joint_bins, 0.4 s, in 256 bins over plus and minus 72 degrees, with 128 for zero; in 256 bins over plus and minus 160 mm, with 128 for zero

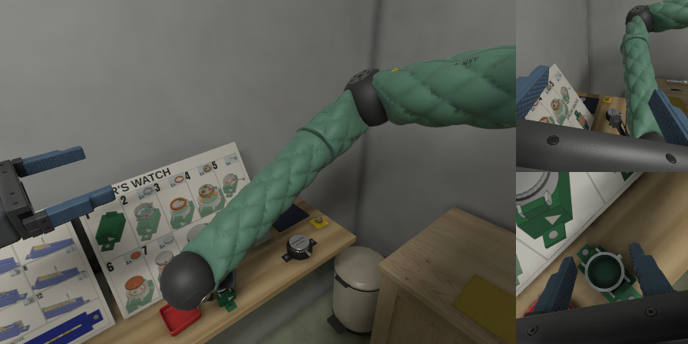R joints 77 5 -113 106 -141 101 135, 622 147 67, 60 -29 -74, -43 -90 0, 58. L joints 4 34 16 131 -72 69 -51, 579 290 412, 33 -94 -7, -93 -31 -20, 110. Torso joints 840. Camera 162 190 588, 81 -30 -51, -41 -91 -11

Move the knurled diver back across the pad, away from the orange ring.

139 146 119 144 116 107 112 135 128 128 128 128 128 128 128 255 128
